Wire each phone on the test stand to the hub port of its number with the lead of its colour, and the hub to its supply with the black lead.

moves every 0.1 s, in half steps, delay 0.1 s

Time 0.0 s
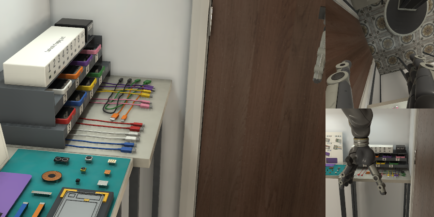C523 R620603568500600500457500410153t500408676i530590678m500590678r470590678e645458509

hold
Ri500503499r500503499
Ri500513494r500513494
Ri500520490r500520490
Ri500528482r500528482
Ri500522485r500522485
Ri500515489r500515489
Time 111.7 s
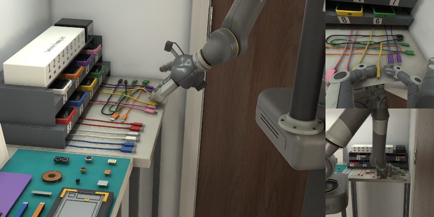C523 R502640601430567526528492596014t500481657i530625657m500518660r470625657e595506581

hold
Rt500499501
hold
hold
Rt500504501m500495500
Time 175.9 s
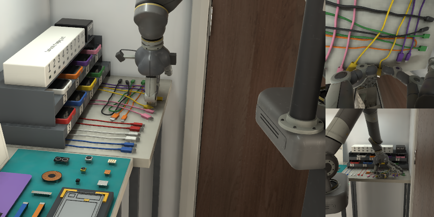C523 R502640596505597525511475596011t500482657i530625657m500516660r470622660e569506566

Rt500504498i500493506m500494497r500498502
Rt500504498i500493506m500493497r500494505
R500502500500500500500i500492506r500492506
Rt500502499i500492506m500497499r500492506
Rt500502500i500492506
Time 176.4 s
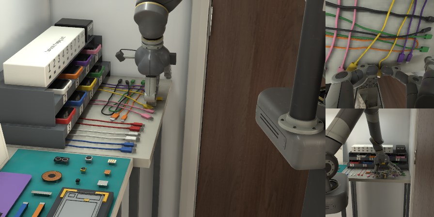C523 R502641596504597522511477597006t500484657i530616664m500513658r470614666e570506567

Rt500501500i500492505m500499500r500496503
Ri500492505r500499501
Ri500498502m500500501r500502498
Rt500502500i500504498m500498500r500507495
Rt500506497m500491495
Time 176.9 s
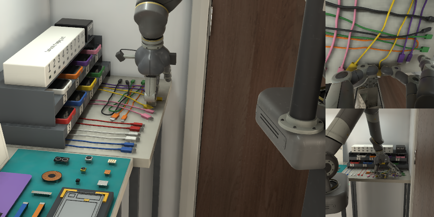C523 R502641596504597522511477597006t500484657i530608670m500513659r470611668e570506567

R501500502i500501499r500506496
Rt500507497m500489494
Ri500498501m500488494r500500499
Rt500508496i500497501m500487493r500499500
Ri500497502r500497502
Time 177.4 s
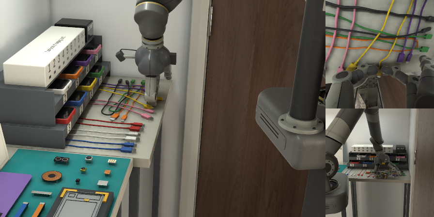C523 R502641596504597522511477597005t500485657i530609669m500513659r470615665e570506567

Rt500509496m500485492r500492505
Rt500510495i500498502m500485491
hold
Rt500510494i500497501m500483490r500495503
R500502500499500498500
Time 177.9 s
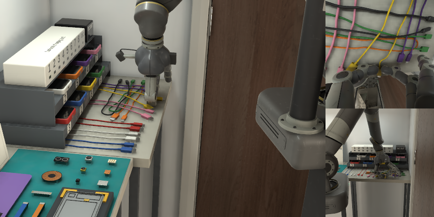C523 R502641596504597522511477597005t500485658i530606671m500513660r470607670e570506567

R501502502491500494500t500511494i500498501m500482489r500495503
R499504503485500488500i500497501m500481488r500496502
R497504502483502485500t500512493i500497502r500496502
R498506501480502484500i500496502m500480487r500497502
R498506501482502486500
